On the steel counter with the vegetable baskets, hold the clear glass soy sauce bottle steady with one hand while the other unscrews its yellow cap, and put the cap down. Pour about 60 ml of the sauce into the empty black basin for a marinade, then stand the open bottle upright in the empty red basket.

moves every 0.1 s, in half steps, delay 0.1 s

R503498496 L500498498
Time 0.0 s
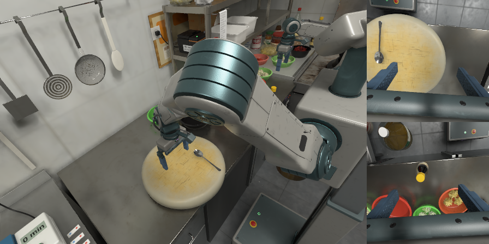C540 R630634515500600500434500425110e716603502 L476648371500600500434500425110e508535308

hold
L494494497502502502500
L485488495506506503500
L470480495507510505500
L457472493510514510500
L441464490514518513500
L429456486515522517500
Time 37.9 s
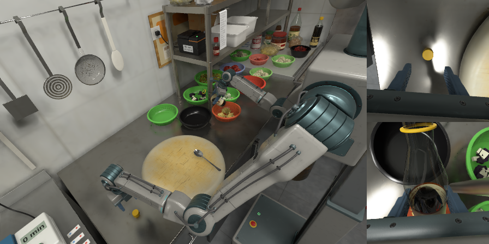C540 R530691529456589514495482598059e618672464 L415701355500600500566500575060e498653317

hold
hold
L502496498
L502496498
hold
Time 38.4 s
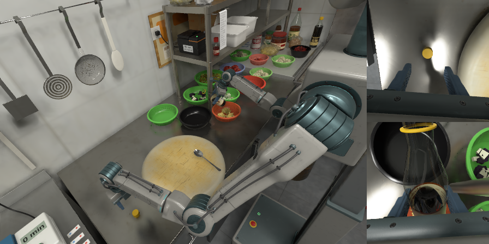C540 R530691529456589514495482598059e618672464 L415699355500600500566500575060e497653317

hold
R502496500 L504496503
hold
hold
R504496501 L502496500
R504496501
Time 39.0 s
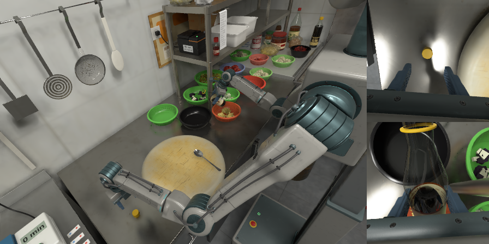C540 R530691529456589514495482598059e618672464 L415699356500600500566500575060e497652317

hold
hold
R506500501501500494500
R508504501505500485500
R510508502506500475500
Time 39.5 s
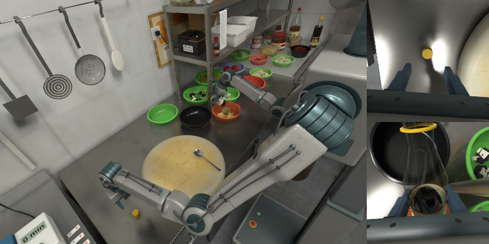C540 R530692529457589514495482598059e618671464 L415699356500600500566500575060e497652317

R510512500508500467500
R512514500511500461500
R514518500511500459500
R520522503511500457500
R524528504509500457500
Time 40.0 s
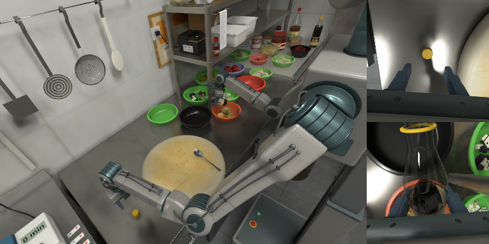C540 R532695530479596520490477597059e610669462 L415699356500600500566500575060e497652317

R524532504509500457500
R524536504511500457500
R522536504511500459500
R518536503511500459500
R516532501510500463500
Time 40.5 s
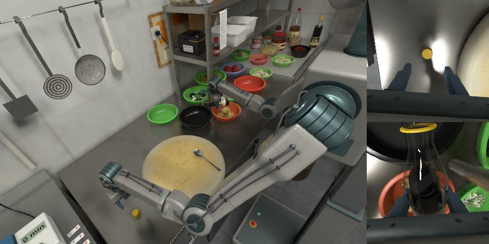C540 R536703531508596527483475595059e601666459 L415699356500600500566500575060e497652317

R510526500508500467500
R508508499507500473500
R508494499506500477500
R506482499505500481500
R504480499505500485500
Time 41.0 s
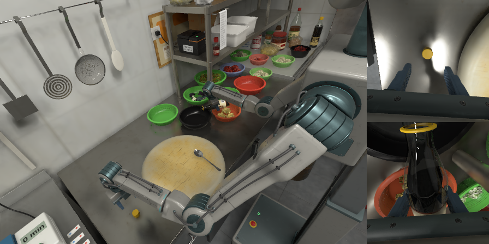C540 R537707531527591532477474594059e594662458 L415699356500600500566500575060e497652317

R504484501
hold
hold
hold
hold
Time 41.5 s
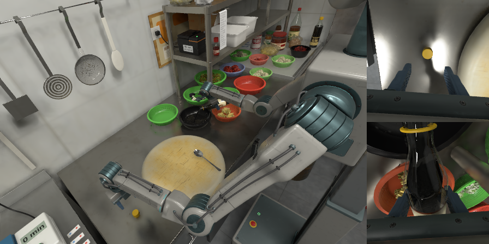C540 R537705531532589533476474593059e592660458 L415699356500600500566500575060e497652317

hold
hold
hold
hold
hold
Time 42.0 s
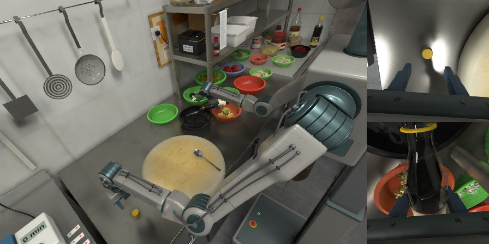C540 R537705531532589533476474593059e592660458 L415699356500600500566500575060e497652317

hold
hold
hold
hold
hold
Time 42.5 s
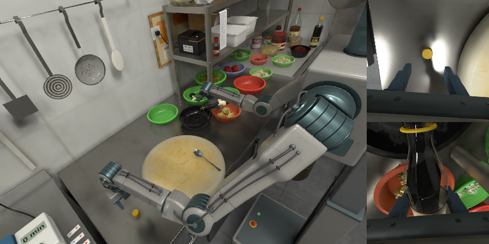C540 R537705531532589533476474593059e592660458 L415699356500600500566500575060e497652317

R502498498
R502504498499500506500
R502508498496500513500
R500502498494500525500
R496490499492500535500
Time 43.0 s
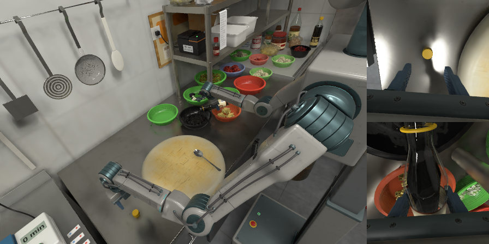C540 R537706531529590532477474594059e593661458 L415699356500600500566500575060e497652317

R494474499491500541500
R492458499488500545500
R496450501488500547500
R499448506488500547500
R502448511488500545500
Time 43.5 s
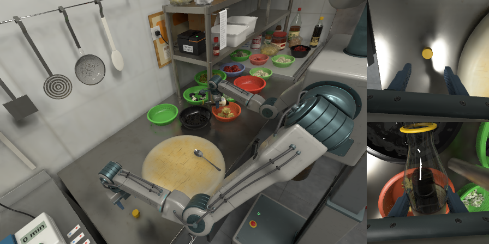C540 R535701531501597525485475596059e601666459 L415699356500600500566500575060e497652317

R504450513490500545500
R509456516490500545500
R517464517490500545500
R519468517488500545500
R521468518488498545500
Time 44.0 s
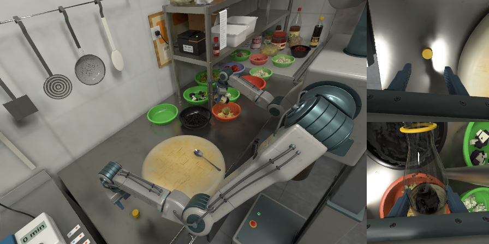C540 R536693534471594518492479597059e615670465 L415699356500600500566500575060e497652317

R519466517488498545500
R517466517490500545500
R513462516490500545500
R514462514488500545500
R512468514488500545500
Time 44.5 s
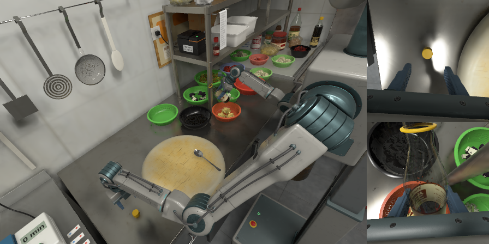C540 R539687537443582511497484599059e632671472 L415699356500600500566500575060e497652317

R512478514489500543500
R508488512492500537500
R507492509493500527500
R505494505497500518500
R504494503
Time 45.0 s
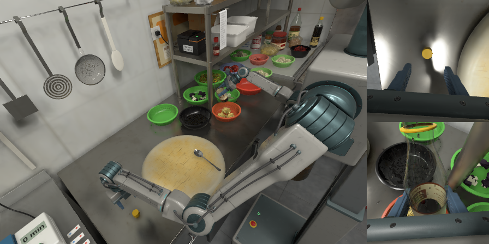C540 R540684540424565506500491600059e646671476 L415699356500600500566500575060e497652317

hold
hold
hold
hold
hold
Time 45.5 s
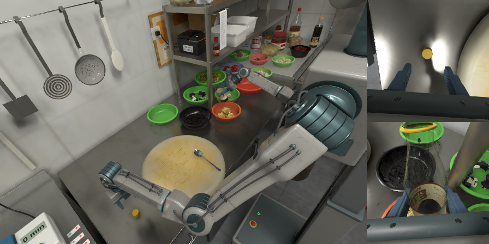C540 R540684540423563506501491600059e647671476 L415699356500600500566500575060e497652317

hold
hold
hold
hold
hold
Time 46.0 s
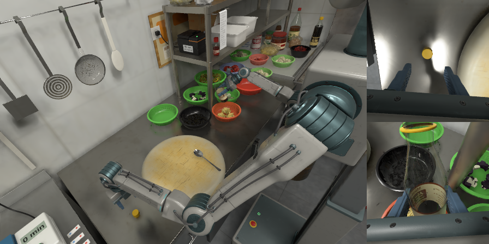C540 R540684540423563506501491600059e647671476 L415699356500600500566500575060e497652317

hold
hold
hold
hold
hold
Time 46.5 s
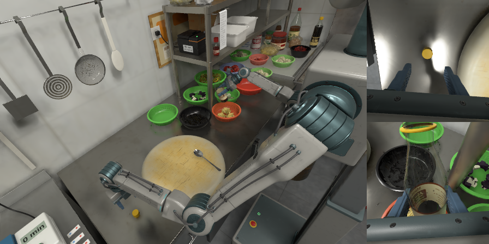C540 R540684540423563506501491600059e647671476 L415699356500600500566500575060e497652317

hold
hold
hold
hold
hold
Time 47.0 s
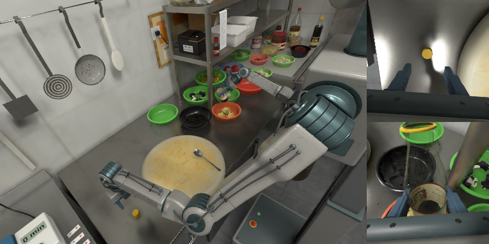C540 R540684540423563506501491600059e647671476 L415699356500600500566500575060e497652317

hold
hold
hold
hold
hold
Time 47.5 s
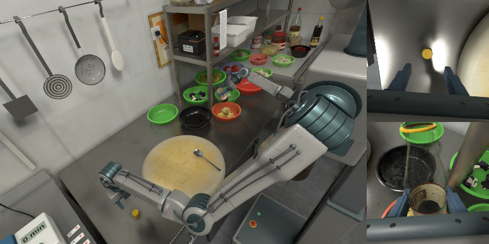C540 R540684540423563506501491600059e647671476 L415699356500600500566500575060e497652317

hold
hold
hold
hold
hold
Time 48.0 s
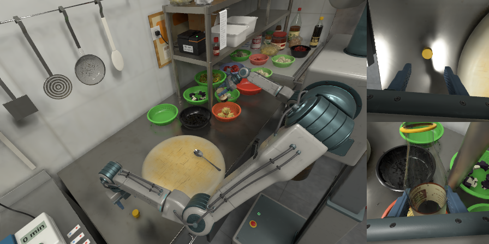C540 R540684540423563506501491600059e647671476 L415699356500600500566500575060e497652317

hold
hold
hold
hold
hold
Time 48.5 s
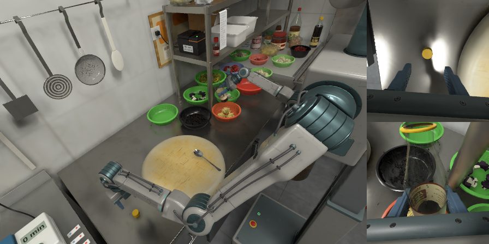C540 R540684540423563506501491600059e647671476 L415699356500600500566500575060e497652317

hold
hold
hold
hold
hold
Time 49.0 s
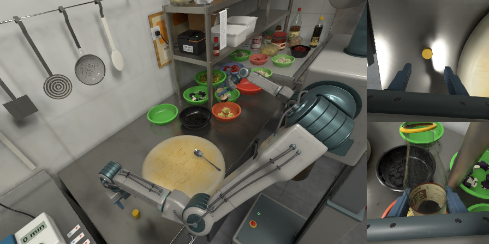C540 R540684540423563506501491600059e647671476 L415699356500600500566500575060e497652317

hold
hold
hold
hold
hold
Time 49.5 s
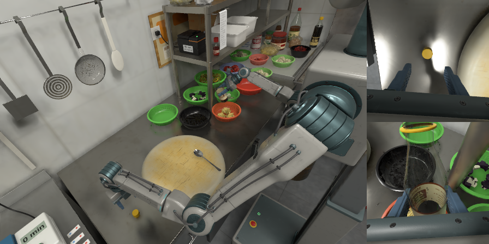C540 R540684540423563506501491600059e647671476 L415699356500600500566500575060e497652317

hold
hold
hold
hold
hold
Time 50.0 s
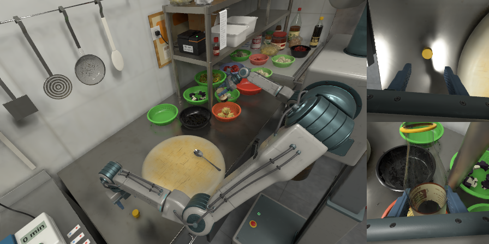C540 R540684540423563506501491600059e647671476 L415699356500600500566500575060e497652317

hold
hold
hold
hold
hold
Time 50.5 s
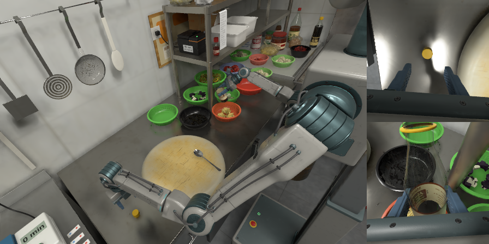C540 R540684540423563506501491600059e647671476 L415699356500600500566500575060e497652317

hold
hold
hold
hold
hold
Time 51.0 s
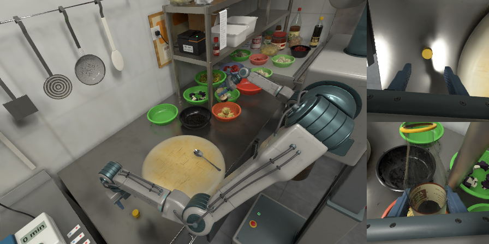C540 R540684540423563506501491600059e647671476 L415699356500600500566500575060e497652317

hold
hold
hold
hold
hold
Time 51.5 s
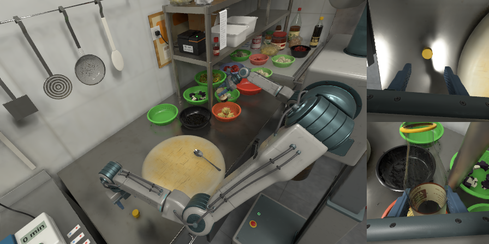C540 R540684540423563506501491600059e647671476 L415699356500600500566500575060e497652317

hold
hold
hold
hold
hold
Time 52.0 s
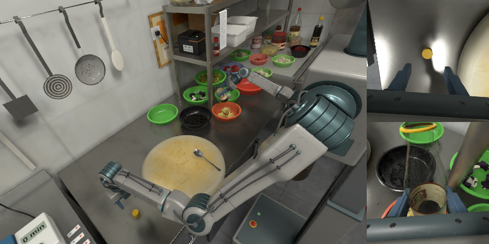C540 R540684540423563506501491600059e647671476 L415699356500600500566500575060e497652317

hold
hold
hold
hold
hold
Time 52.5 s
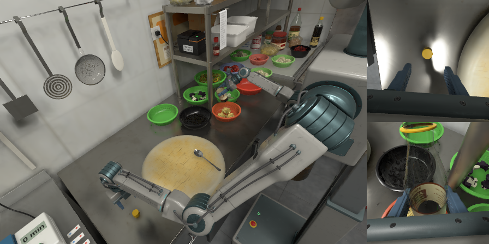C540 R540684540423563506501491600059e647671476 L415699356500600500566500575060e497652317

hold
hold
hold
hold
hold
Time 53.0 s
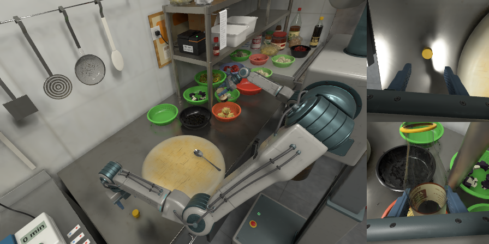C540 R540684540423563506501491600059e647671476 L415699356500600500566500575060e497652317

hold
R518490513500504502500
R535486530499510504500
R558478552501516508500
R577470570502520511500
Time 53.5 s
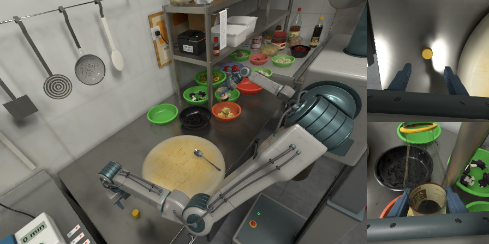C540 R543683543422562508504491600059e649670477 L415699356500600500566500575060e497652317

R592466582502522512500
R598462590502524512500
R602460594502526514500
R604462595502528514500
R603464597502528514500
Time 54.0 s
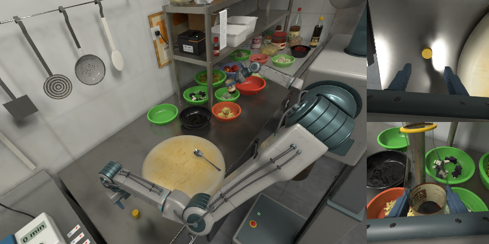C540 R561677560419555521520491598059e667663485 L415699356500600500566500575060e497652317

R606468595502528512500
R605480597502528512500
R607494597504528515500
R605508597504528515500
R606518595502528514500
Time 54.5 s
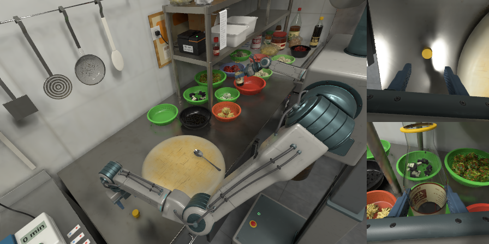C540 R581673579420547537539494592059e684652491 L415699356500600500566500575060e497652317

R606524595502528512500
R608528595502528512500
R606530595502528512500
R604534593502528512500
R593548587502526512500
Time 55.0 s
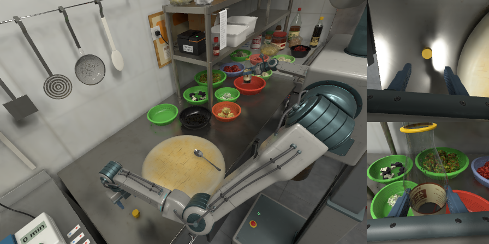C540 R602679599424539552556497583059e690647492 L415699356500600500566500575060e497652317

R578570576502522511500
R549590557503516509500
R522604536501510504500
R501598518
R491582507
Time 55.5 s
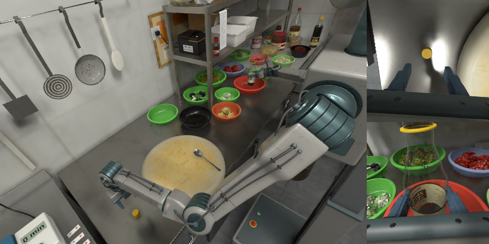C540 R615695613429534562566500575059e681650495 L415699356500600500566500575060e497652317

R489560502
R492542499
R496524497
hold
hold
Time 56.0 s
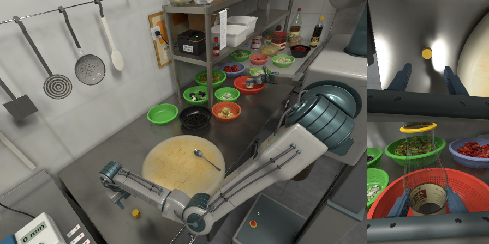C540 R613707614429534562566500575059e668651497 L415699356500600500566500575060e497652317

hold
hold
hold
hold
hold
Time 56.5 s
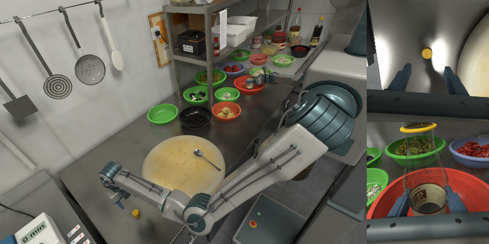C540 R613707614429534562566500575059e667651498 L415699356500600500566500575060e497652317

R500498498500500500540
R500498498500500500540
R500498498500500500540
R500498498500500500540
R500496498500500500529
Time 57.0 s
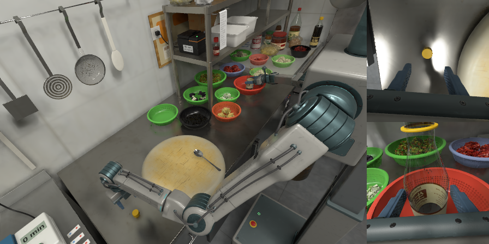C540 R613707614429534562566500575092e667651498 L415699356500600500566500575060e497652317

hold
hold
hold
hold
hold
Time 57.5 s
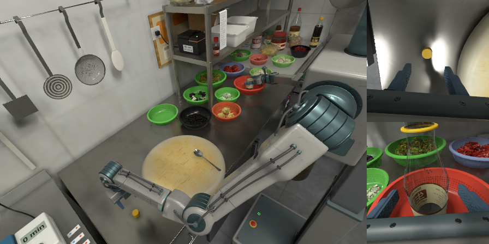C540 R613707614429534562566500575110e667651498 L415699356500600500566500575060e497652317

R503496496
R514488488
R528476476
R547464459500498500500
R560452443500494500500
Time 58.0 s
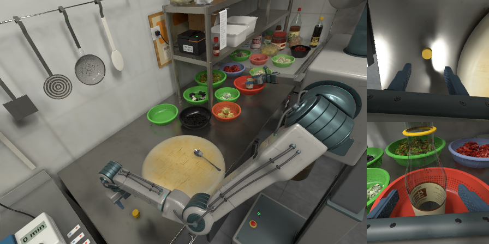C540 R615705612429534562566500575110e671652496 L415699356500600500566500575060e497652317

R573442429500488500500
R576438422500482500500
R574440421500478500500
R567446428500478502500
R555454440500480502500
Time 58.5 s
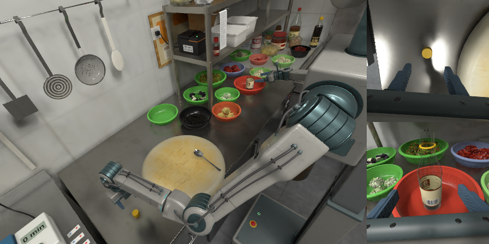C540 R630695598424535555559500581110e698646488 L415699356500600500566500575060e497652317

R542464454500486502500
R525476470500490500500
hold
hold
hold
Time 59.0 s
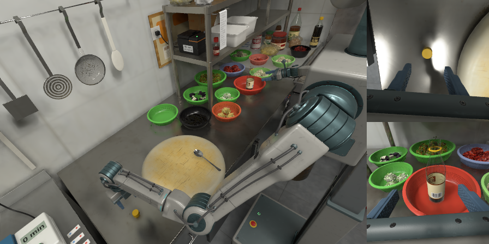C540 R636689591420534549552500585110e711634487 L415699356500600500566500575060e497652317

hold
R503496496
hold
hold
hold
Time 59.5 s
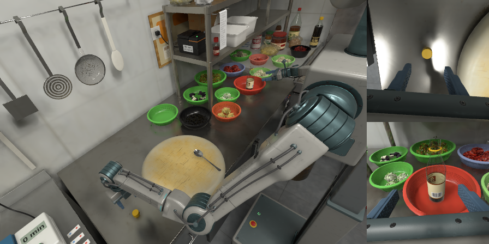C540 R636689591420535549552500586110e712634487 L415699356500600500566500575060e497652317

hold
hold
hold
hold
hold
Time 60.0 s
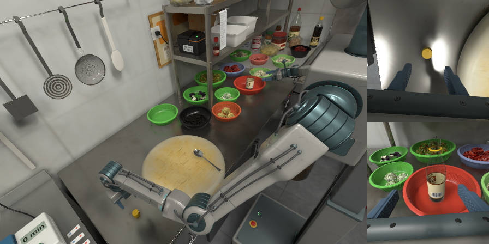C540 R636689591420535549552500586110e712634487 L415699356500600500566500575060e497652317

hold
hold
hold
hold
hold
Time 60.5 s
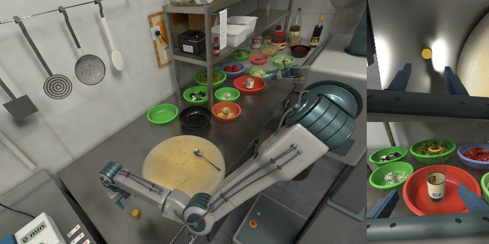C540 R636689591420535549552500586110e712634487 L415699356500600500566500575060e497652317

hold
hold
hold
hold
hold
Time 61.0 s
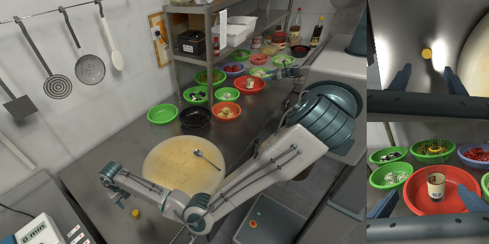C540 R636689591420534549552500586110e712634487 L415699356500600500566500575060e497652317

hold
hold
hold
hold
hold
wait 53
done
